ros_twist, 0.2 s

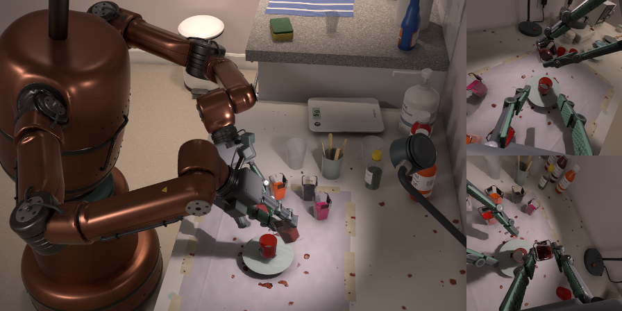R 763 -446 150, 58 24 -78, 82 -17 55, 38. L 697 -384 100, 44 -57 -70, -79 -61 0, 69. Camera 835 -1296 1073, -15 74 -65, 99 16 -4

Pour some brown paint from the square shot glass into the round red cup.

right_twist: {linear: {x: 0.000, y: 0.000, z: 0.000}, angular: {x: 0.00, y: 0.00, z: 0.00}}
right_gripper: {position: 0.030}
left_twist: {linear: {x: 0.000, y: 0.000, z: 0.000}, angular: {x: 0.00, y: 0.00, z: 0.00}}
left_gripper: {position: 0.069}
